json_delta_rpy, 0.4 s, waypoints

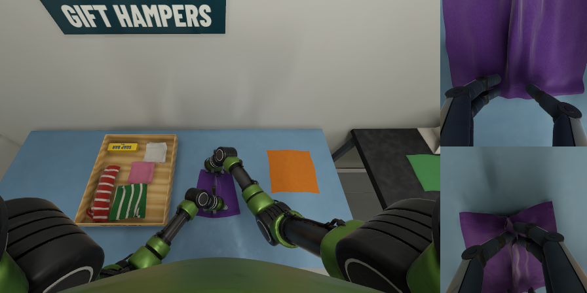R 469 22 41, 0 -10 -100, -4 -99 10, 0, tips 0 -6 142, 12 8 145, -12 7 145. L 282 25 30, 0 2 -100, -3 -100 -2, 39, tips 0 28 145, 12 -29 146, -12 -28 146. Base. Head 0 60. Camera 99 0 989, 49 0 -87, 0 -100 0

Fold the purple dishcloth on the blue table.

{"right": {"position": {"x": 0.0, "y": 0.0, "z": -0.1}, "thumb": {"thumb_x": 0.0, "thumb_y": 5.2, "thumb_z": -2.2}, "index": {"index_x": 0.0, "index_y": -4.4, "index_z": -1.5}, "middle": {"middle_x": 0.0, "middle_y": -4.6, "middle_z": -2.1}}, "left": {"position": {"x": -0.1, "y": 0.1, "z": -11.2}, "rotation": {"roll": 0.0, "pitch": -0.1, "yaw": 0.0}, "grip": 0.35, "thumb": {"thumb_x": 0.0, "thumb_y": 3.5, "thumb_z": 0.9}, "index": {"index_x": 0.0, "index_y": -1.3, "index_z": 1.1}, "middle": {"middle_x": 0.0, "middle_y": -1.9, "middle_z": 1.1}}, "base": {"forward": -0.1, "left": -0.1, "turn_left": 0.0}, "head": {"pan": -0.1, "tilt": 0.0}}
